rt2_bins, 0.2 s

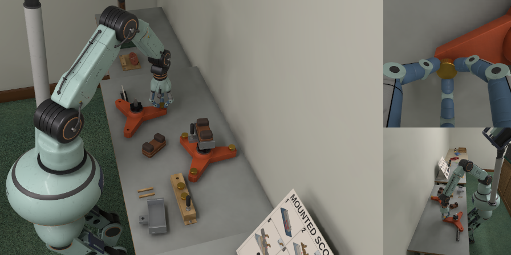R 390 353 59, 1 0 -100, -69 73 0, 20, tips 0 -19 145, 15 9 144, -15 10 145. Base. Camera 97 -1091 1237, 21 71 -67, 96 -28 1

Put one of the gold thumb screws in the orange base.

0 128 128 128 128 129 39 244 128 128 128 128 128 128 128 128 128 128 128 128
